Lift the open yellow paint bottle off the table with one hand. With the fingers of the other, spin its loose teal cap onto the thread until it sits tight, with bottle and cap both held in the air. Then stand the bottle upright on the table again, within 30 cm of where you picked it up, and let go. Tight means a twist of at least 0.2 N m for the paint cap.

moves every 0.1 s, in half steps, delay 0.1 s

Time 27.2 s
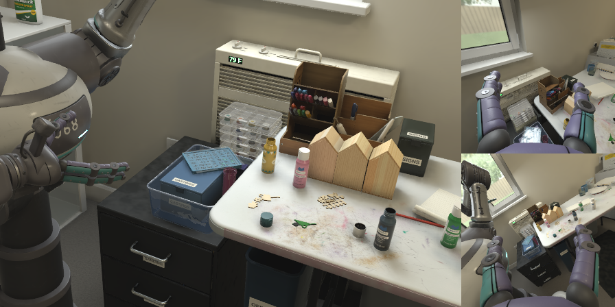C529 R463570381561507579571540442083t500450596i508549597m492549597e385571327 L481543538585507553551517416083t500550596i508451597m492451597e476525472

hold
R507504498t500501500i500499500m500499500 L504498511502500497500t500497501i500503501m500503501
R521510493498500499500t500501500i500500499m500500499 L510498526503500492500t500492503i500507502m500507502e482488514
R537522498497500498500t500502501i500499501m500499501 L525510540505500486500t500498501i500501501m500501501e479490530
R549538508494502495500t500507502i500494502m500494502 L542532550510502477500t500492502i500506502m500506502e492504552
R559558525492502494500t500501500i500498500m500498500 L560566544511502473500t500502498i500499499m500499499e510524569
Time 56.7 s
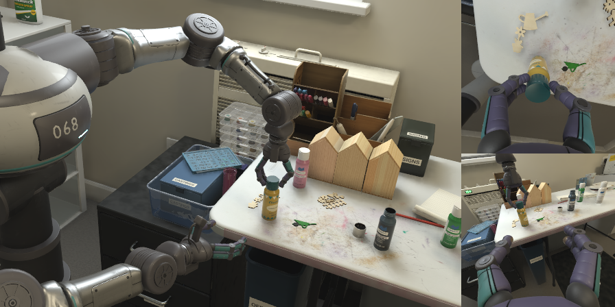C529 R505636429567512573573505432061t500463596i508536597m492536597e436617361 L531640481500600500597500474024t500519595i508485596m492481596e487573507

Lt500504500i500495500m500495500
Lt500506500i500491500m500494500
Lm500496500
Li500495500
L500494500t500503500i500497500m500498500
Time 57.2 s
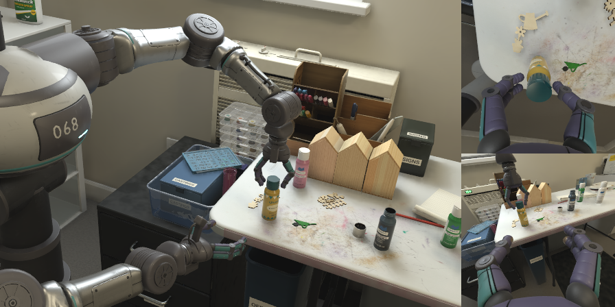C529 R505636429567512573573505432061t500463596i508536597m492536597e436617361 L530641481500600500596500474036t500524595i508477596m492477596e487573507

L500486500i500498500
L497472500501500498500t500503500i500496500m500496500
L496456499502500494500t500504500m500496500
L491448498503500487500i500497500
L487446497502500481500t500504500i500496500m500496500
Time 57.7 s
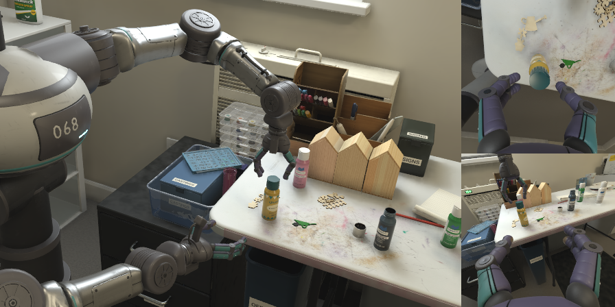C529 R505636429567512573573505432061t500463596i508536597m492536597e436617361 L530634481503600501596497474043t500528595i508473596m492473596e486572509

L481454498502500478500
L475466496503500477500t500505500i500495500m500495500
L477480497503500480500t500502500i500498500m500498500
L482490496502500484500t500504500i500495500m500495500
L488496499501500488500t500504500i500495500m500496500
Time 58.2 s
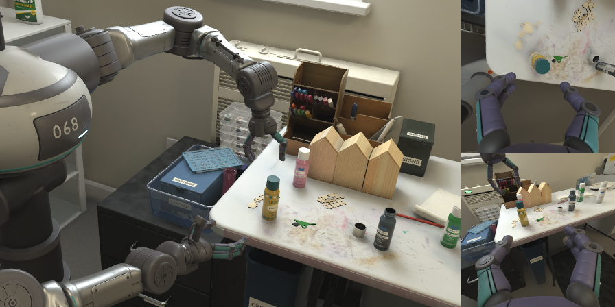C529 R505636429567512573573505432061t500463596i508536597m492536597e436617361 L525625481522598503594480473052t500533595i508469596m492469596e477572517

hold
hold
hold
hold
hold
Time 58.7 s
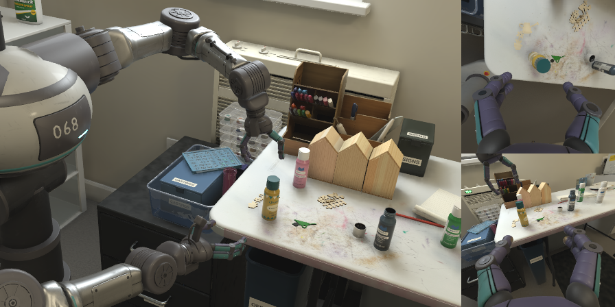C529 R505636429567512573573505432061t500463596i508536597m492536597e436617361 L524624480526597503593476473060t500536595i508464596m492465597e475573518

hold
hold
hold
hold
hold
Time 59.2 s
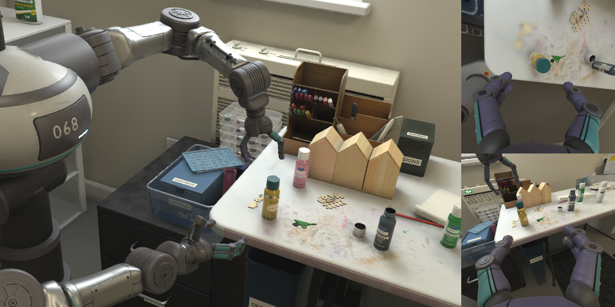C529 R505636429567512573573505432061t500463596i508536597m492536597e436617361 L524624480525597503593476473060t500536595i508464596m492465596e475573518

hold
L500500500
hold
hold
hold
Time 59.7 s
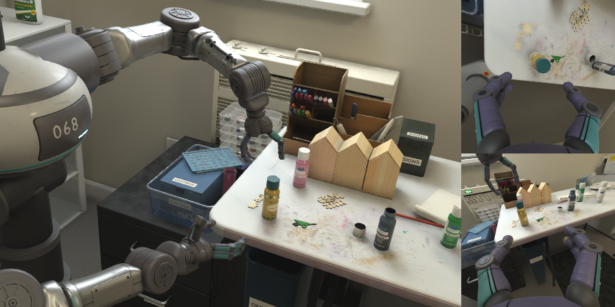C529 R505636429567512573573505432061t500463596i508536597m492536597e436617361 L524624480525597503593476473060t500536595i508464596m492465596e475573518

hold
hold
hold
hold
hold
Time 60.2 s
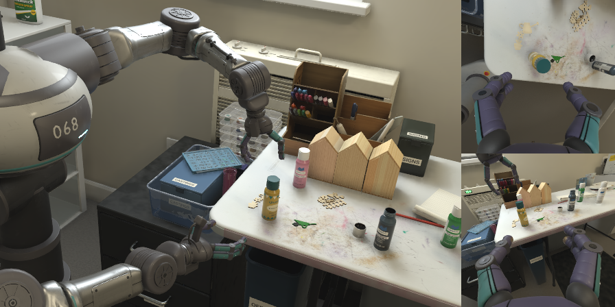C529 R505636429567512573573505432061t500463596i508536597m492536597e436617361 L524624480525597503593476473060t500536595i508464596m492465596e475573518

done
